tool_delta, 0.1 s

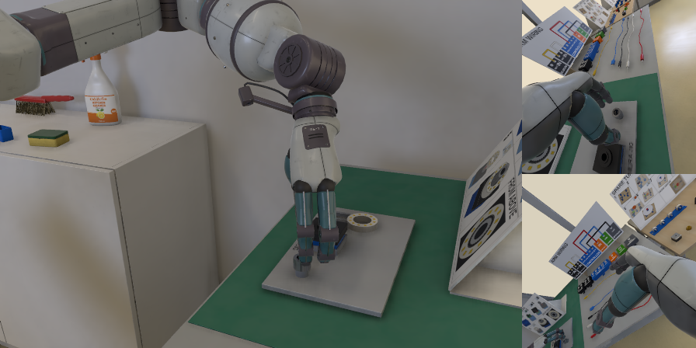R -281 125 79, 65 36 67, 56 36 -74, 119, tips 21 -14 152, 30 130 154, 6 130 155. L 58 340 612, 0 100 0, -9 0 100, 66, tips 21 -15 153, 34 -101 155, 9 -101 154. Camera 406, -1 37 93, 100 4 0

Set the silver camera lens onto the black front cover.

R500500500 L501498501500500500496t500496500i500503500m500503500
